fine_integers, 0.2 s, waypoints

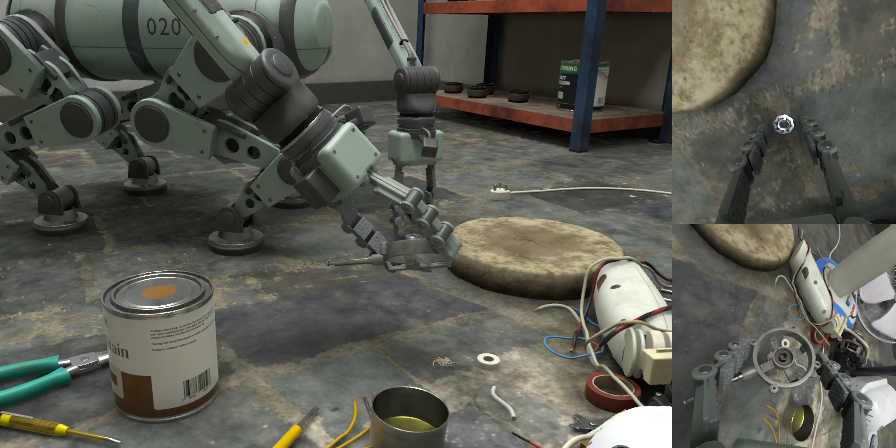R 511 -407 121, 65 20 -73, 67 -60 44, 90. L 449 1 26, 3 -4 -100, -80 -60 0, 46. Camera 594 -1053 361, -25 92 -31, 96 26 1
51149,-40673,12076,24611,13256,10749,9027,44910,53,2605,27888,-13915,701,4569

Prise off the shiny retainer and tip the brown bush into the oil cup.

51296,-42917,12193,24543,12722,10268,8092,44965,91,4566,27891,-13903,701,4569
